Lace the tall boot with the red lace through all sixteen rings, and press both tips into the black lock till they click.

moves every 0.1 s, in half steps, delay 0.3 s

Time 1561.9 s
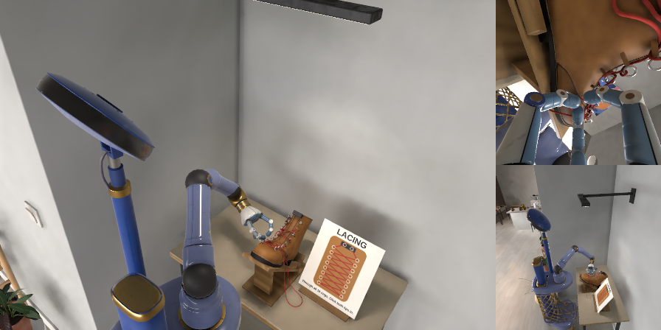C536 R523800542554537424529407476009t500497630i515508633m485508633e461726534

Rt500509493
Rt500508493
Rt500508492
R501500498t500507492
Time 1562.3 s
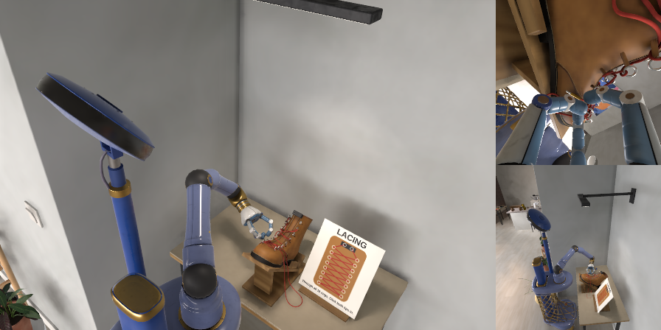C536 R523800542554537424529407476013t500509620i515508633m485508633e461726534

R500504489499498497500t500507492
R501506478496496494500t500507491
R503506479t500506492
R507506485t500506492
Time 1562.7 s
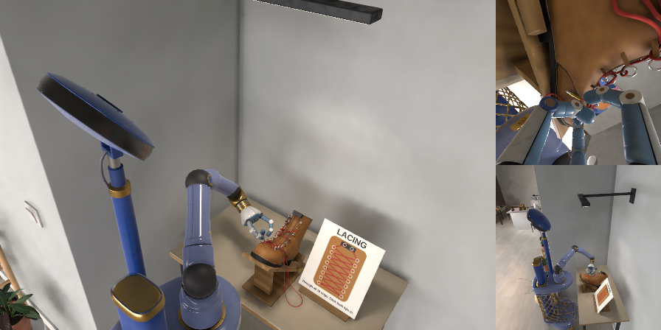C536 R523801541555536424529407477018t500517612i515508633m485508633e460726534

R506504492t500506492
hold
hold
Rt500501499
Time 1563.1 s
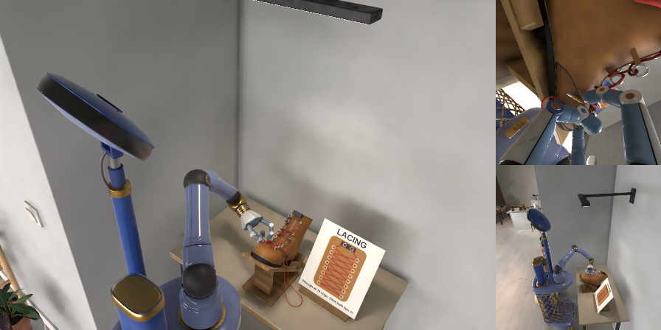C536 R524802538556534424527406478024t500526601i515508633m485508633e459726534

Rt500500501
Rt500500502
R503500499t500500501
R503500497t500500498
Rt500499498
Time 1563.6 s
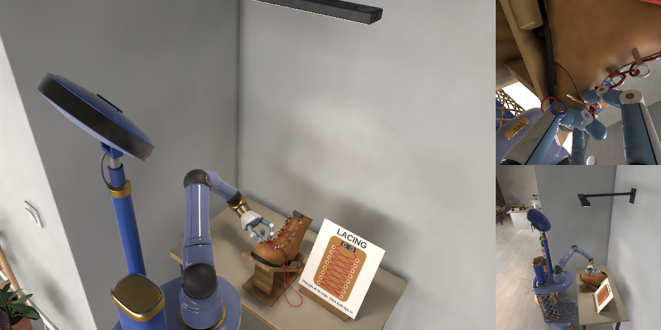C536 R524802538556534425527406478025t500527599i515508633m485508633e459725534

R502500496
R502502496t500500499
R503502497
R500500500
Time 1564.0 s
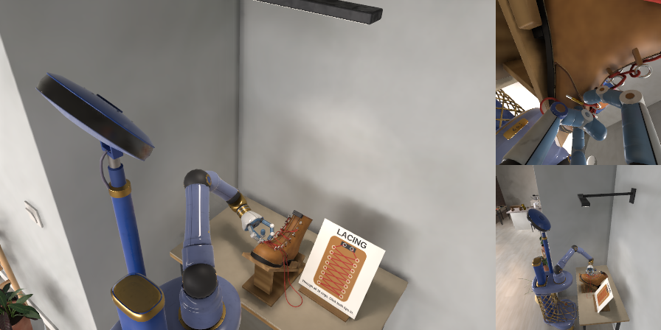C536 R524802537556534424527406478024t500527598i515508633m485508632e459725534

Rt500500501
Rt500500502
Rt500501502
hold
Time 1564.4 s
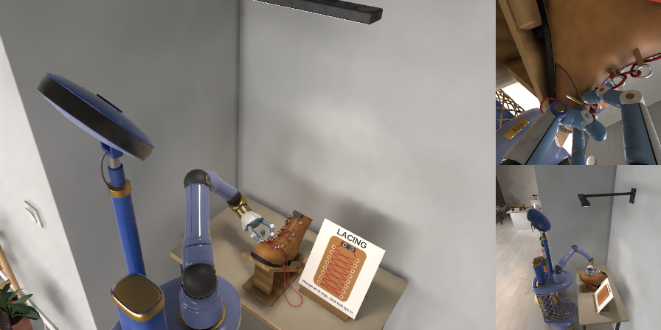C536 R524802537556534424527406478025t500527598i515509633m485509632e459725534

Rt500500498
Rt500499499
R503500499500502500500
R503500499497506501500t500499499
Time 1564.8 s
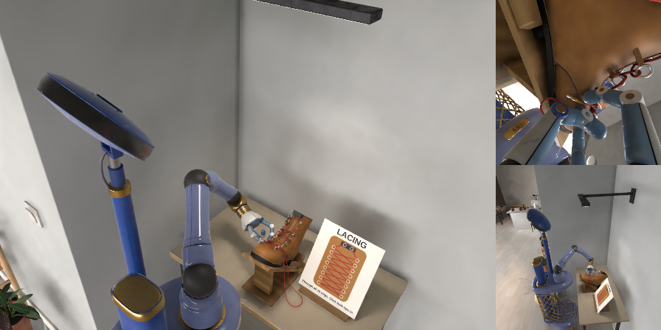C536 R524802537556534424527406478025t500528599i515509633m485508632e459725534

R503500499497508501500t500500499
R501502498499506502500
R501500498499504502500t500500501
Rt500500502
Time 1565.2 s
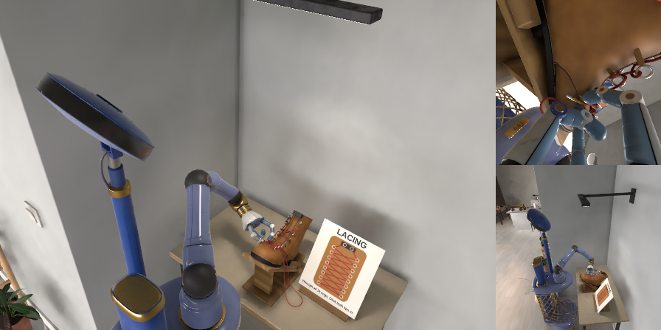C536 R524802537553533422527406478024t500527598i515509633m485508633e461727535

Rt500501502
hold
Rt500500498
R502500496501496498500t500499499
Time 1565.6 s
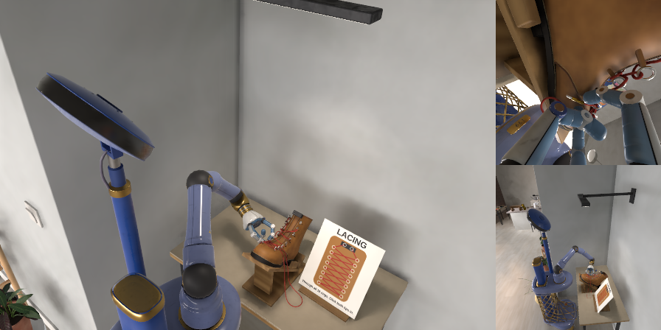C536 R524802537552533421527406478025t500527599i515508632m485508633e461727535

R502500496503494499500
R502500496503492499500t500499499
R502502496503494499500t500500499
R501502498501496498500
